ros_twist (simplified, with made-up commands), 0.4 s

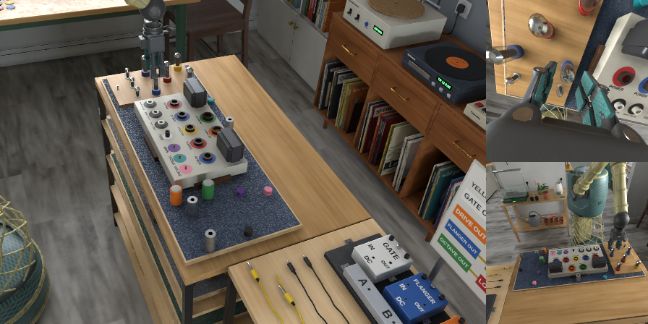R 746 -304 132, 1 0 -100, -38 -93 0, 46. Base. Camera -237 -1509 1096, 59 46 -67, 67 -74 8

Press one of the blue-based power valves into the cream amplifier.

twist: {linear: {x: 0.000, y: -0.001, z: -0.088}, angular: {x: 0.00, y: 0.00, z: 0.00}}
gripper: {position: 0.046}
cmd_vel: {linear: {x: 0.000, y: 0.000}, angular: {z: 0.000}}
